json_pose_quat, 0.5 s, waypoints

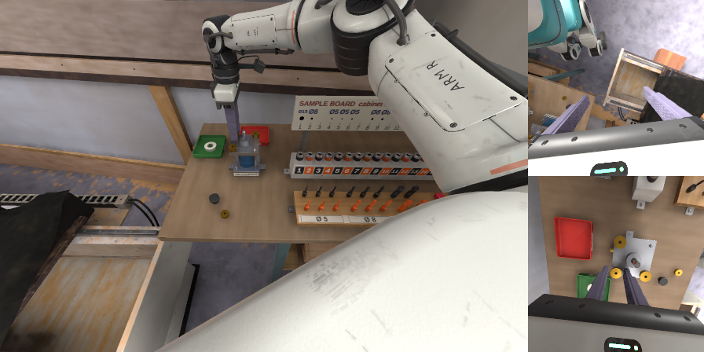R 615 -165 133, 0 0 -100, -88 48 0, 35. L 318 305 345, 0 0 -100, 0 100 0, 128. Base. Head -26 50. Camera 139 -34 488, 57 -29 -77, -45 -90 0
{"right": {"position": [0.615, -0.165, 0.133], "rotation": [0.000, -0.510, 0.860, -0.001], "gripper": 0.035}, "left": {"position": [0.318, 0.305, 0.345], "rotation": [0.000, -0.001, 1.000, 0.000], "gripper": 0.128}, "base": [0.000, 0.000, 0.000], "head": [-0.462, 0.874]}

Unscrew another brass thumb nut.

{"right": {"rotation": [0.001, -0.510, 0.860, -0.001], "gripper": 0.000}}
